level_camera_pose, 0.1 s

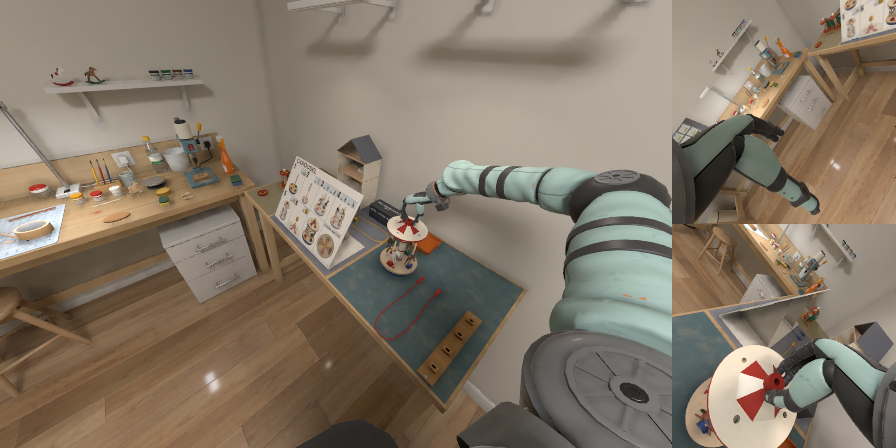R 247 442 578, 1 100 -2, -74 2 67, 17, tips 13 22 105, 18 53 105, 3 49 105. L -542 328 115, 0 100 0, 40 0 -92, 81, tips 13 10 103, 18 -89 104, 3 -90 105. Base. Camera 652, 1 63 78, 100 -2 0
R562611394501600498426502567017t500500500i500500500m500500500 L364582279500600500540500408081t500500500i500500500m500500500 B500500500

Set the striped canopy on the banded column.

R562614394501600498426502567002t500503499i500497499m500499499
